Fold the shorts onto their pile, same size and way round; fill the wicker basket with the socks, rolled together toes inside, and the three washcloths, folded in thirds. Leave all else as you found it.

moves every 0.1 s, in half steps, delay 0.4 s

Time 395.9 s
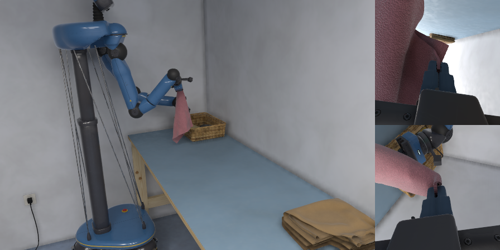C516 R482599788513553584482418554003e414621743 L493655801536537414592500538005e395611845

hold
hold
hold
hold
hold
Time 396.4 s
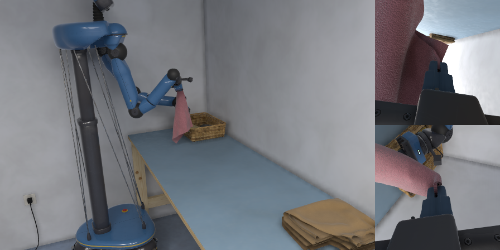C516 R482599788513553584482418554003e414621743 L493655801536537414592500538003e395611845

R501504503499508506500 L493492512508502495500
R501508505497516512500 L486486524518502490500
R500510507497518512500 L483484529522502487500
R500510507497518512500 L483482529520502486500
R500510507497518512500 L484482530520502486500
R501510505499518513500 L485484529521500489500
R501510505499518513500 L486486527521500492500
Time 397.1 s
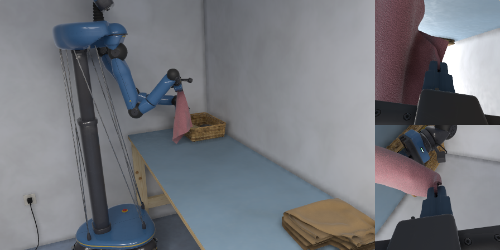C516 R483601789515554583490418556003e413621743 L492653803537541416593494537003e392613846

R501510505499518513500 L486484527521500492500
R501510505499518513500 L485484529521498492500
R501510505498518511500 L484484530521498492500
R500510507498518511500 L484484530521498492500
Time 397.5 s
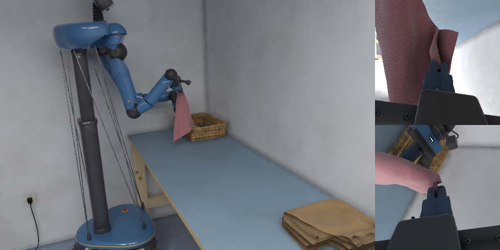C516 R483603791521557580505418557003e410621744 L488650810540550423592480535003e385616846

R500510507500518512500 L484482530520496493500
R501510505500518512500 L484484530520494493500
R501510505500518512500 L485484529520496493500
R501510505500518512500 L485484529519496495500
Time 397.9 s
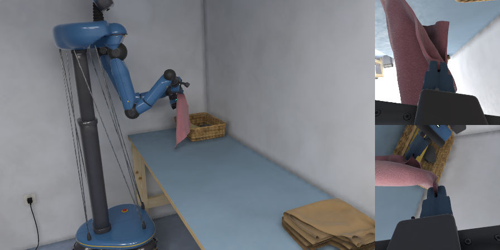C516 R484605792526560576520420556003e408622744 L485647816544559433590469531003e380618846

R501510505500516512500 L487482530519494495500
R501510505501516510500 L484482530521492496500
R501510505501518510500 L484482530521492496500
R500510504501518510500 L484482530518492497500
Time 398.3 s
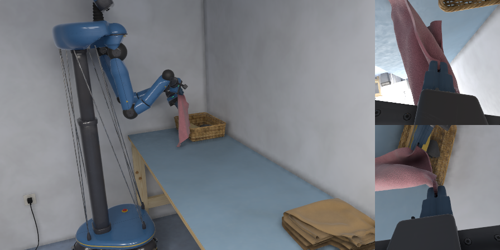C516 R484608793531562572535422553003e405622745 L481643823550566444587459529003e375619845

R500510504499516509500 L484482530518492497500
R500510507499516509500 L486482531518492497500
R500510507501516510500 L486482531517492499500
R501510505502516508500 L484484530517490499500
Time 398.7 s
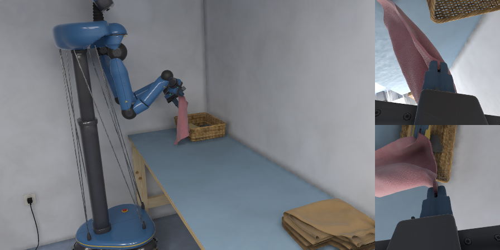C516 R484610795535565568547425547003e403622745 L478639830554572457584453527003e371620845

R501510505502516508500 L484482530517490499500
R501508505502516508500 L484480530517490499500
R501508505500516507500 L484482530517488499500
R501510505500516507500 L484482530517488499500
